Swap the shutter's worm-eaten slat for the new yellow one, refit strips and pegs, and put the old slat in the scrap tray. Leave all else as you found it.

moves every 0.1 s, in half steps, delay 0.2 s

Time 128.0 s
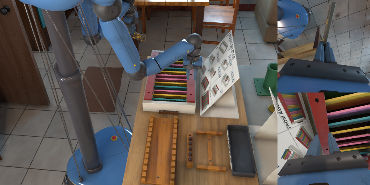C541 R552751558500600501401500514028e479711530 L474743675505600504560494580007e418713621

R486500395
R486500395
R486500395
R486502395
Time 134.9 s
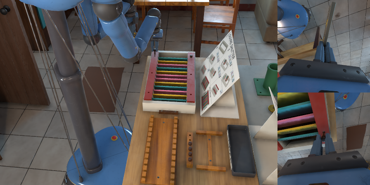C541 R508749632500600500401500514014e475703560 L474743675505600504560494580007e418713621

R499504497
R497510496
R498514499
R500514500
R500514500
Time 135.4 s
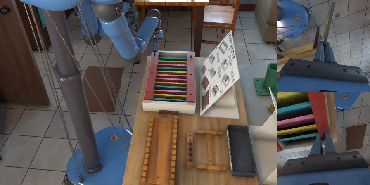C541 R507751632500600500401500514014e475704560 L474743675505600504560494580007e418713621

R500516500
R500520500
R500524500
R501526498
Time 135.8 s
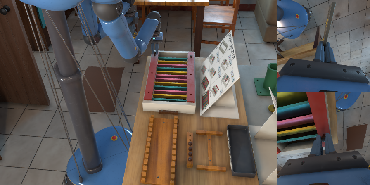C541 R507755632500600500401500514014e475704559 L474743675505600504560494580007e418713621

R499524497
R499522497
R501516498
R501512498
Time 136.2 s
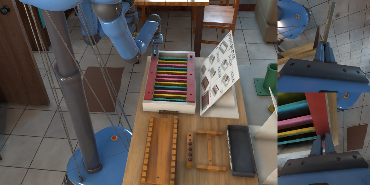C541 R507758632500600500401500514014e475704559 L474743675505600504560494580007e418713621

R499510497
R499504497
R499500497
R499498497
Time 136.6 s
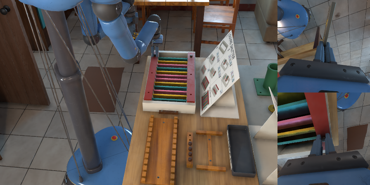C541 R507758632500600501401500514014e475704559 L474743675505600504560494580007e418713621

hold
hold
R498498499500500500514
hold
hold
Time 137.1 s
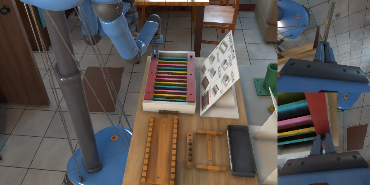C541 R507758632500600500401500514014e475704559 L474743675505600504560494580007e418713621

hold
hold
hold
R501490498
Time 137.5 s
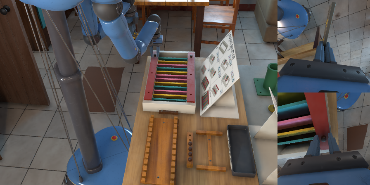C541 R507758632500600500401500514028e475704559 L474743675505600504560494580007e418713621

R502472497
R505466475
R512474438
R518486407
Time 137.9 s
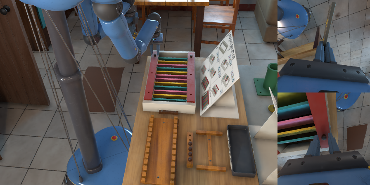C541 R508753630500600500401500514028e475705557 L474743675505600504560494580007e418713621

R521494394
R522500393
R522502393
R521502394
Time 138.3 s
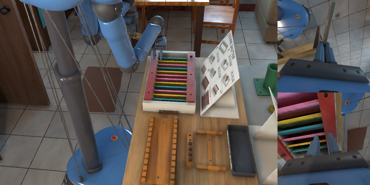C541 R512751608500600501401500514028e471710542 L474743675505600504560494580007e418713621

R521500394
R522500393
R522502393
R522502393
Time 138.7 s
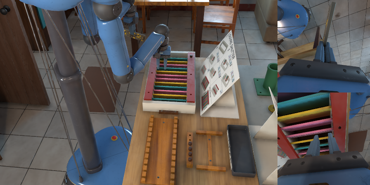C541 R516751585500600501401500514028e464713528 L474743675505600504560494580007e418713621

R522500393
R522500393
R522500393
R521500394
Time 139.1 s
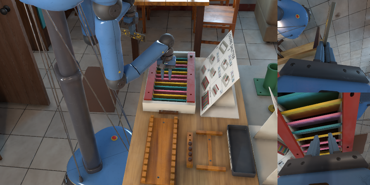C541 R521752561500600501401499514028e455713521 L474743675505600504560494580007e418713621

R522500393
R522502393
R522502393
R522500393
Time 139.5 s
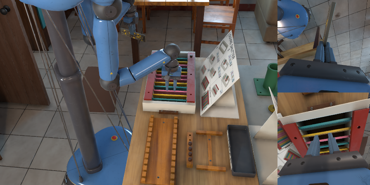C541 R525752538500600501401499514028e450713521 L474743675505600504560494580007e418713621

R522500391
R522500391
R522502393
R523506394
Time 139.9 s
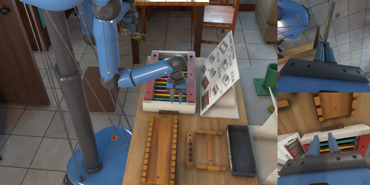C541 R530752515500600501401500514028e453713523 L474743675505600504560494580007e418713621

R522510393
R522516393
R522520393
R522524395
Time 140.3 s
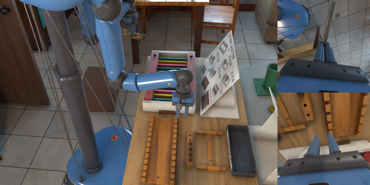C541 R534754491500600501401500514028e462713521 L474743675505600504560494580007e418713621

R521530397
R517534413
R512536438
R508536465
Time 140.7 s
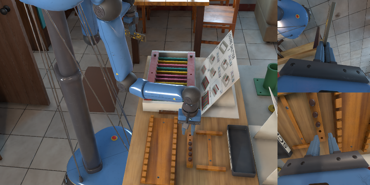C541 R538760470500600501401500514028e472712514 L474743675505600504560494580007e418713621

R503532486
R500524496
hold
hold
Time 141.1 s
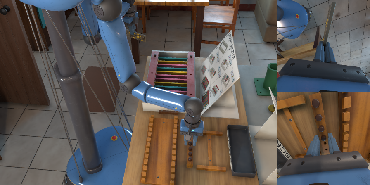C541 R539767466500600500401500514028e474711512 L474743675505600504560494580007e418713621

hold
hold
R500500500500500500472
hold
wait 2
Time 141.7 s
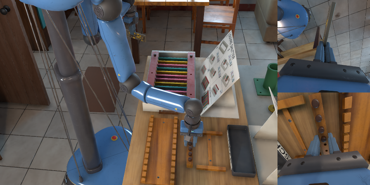C541 R539768465500600500401500514028e474711512 L474743675505600504560494580007e418713621

hold
hold
R500498500
R500494500
R500488500
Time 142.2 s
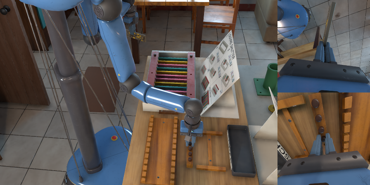C541 R539768465500600500401500514014e474711512 L474743675505600504560494580007e418713621

R500480500
R500472500
R500466500
R501462503
